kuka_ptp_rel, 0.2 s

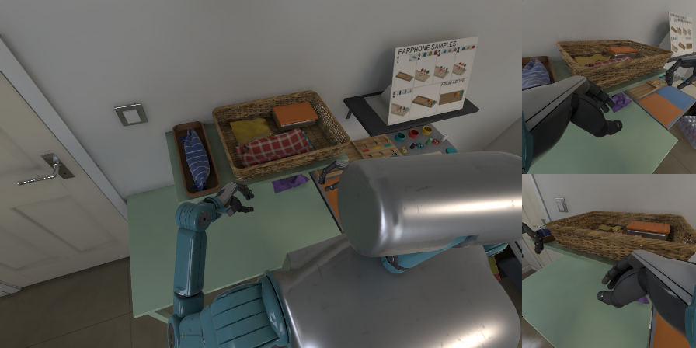R joints 3 52 -13 134 60 -54 49, 361 -152 360, -9 66 -74, 99 13 0, 15, tips 15 32 125, 21 62 125, 4 62 126. L joints 6 25 -3 130 61 -80 32, 365 120 371, -18 -69 -71, -97 25 0, 29, tips 15 -25 124, 21 -69 125, 4 -69 125. Torso joints 457. Base. Camera -12 260 1095, 53 -24 -81, -33 -94 6

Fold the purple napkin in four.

R: PTP_REL {A1 0.45, A2 1.03, A3 -0.28, A4 0.46, A5 0.14, A6 0.55, A7 0.85}
R: GRIP(15.2)
L: PTP_REL {A1 0.43, A2 2.15, A3 -1.07, A4 0.59, A5 0.67, A6 1.61, A7 1.59}
L: GRIP(29.5)
SET_torso({t1 -12.2})
